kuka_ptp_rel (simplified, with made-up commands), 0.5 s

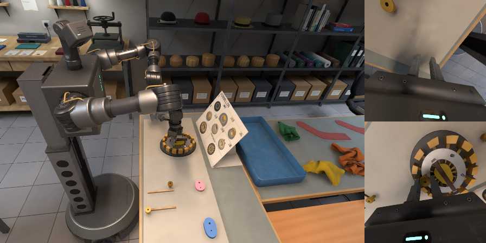R joints 107 12 -127 102 -55 10 -155, 509 -125 90, 0 0 -100, 46 89 0, 24. L joints 103 14 -118 120 -62 -1 -66, 419 120 85, 0 0 -100, -98 -20 0, 24. Torso joints 746. Base. Camera 328 -964 904, 20 77 -61, 98 -20 7

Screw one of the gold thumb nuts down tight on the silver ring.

R: PTP_REL {A1 -0.43, A2 -0.61, A3 -1.70, A4 -0.68, A5 1.70, A6 -0.25, A7 -10.55}
R: GRIP(16.3)
L: PTP_REL {A1 0.01, A2 -0.02, A3 0.01, A4 0.04, A5 -0.01, A6 -0.01, A7 0.06}
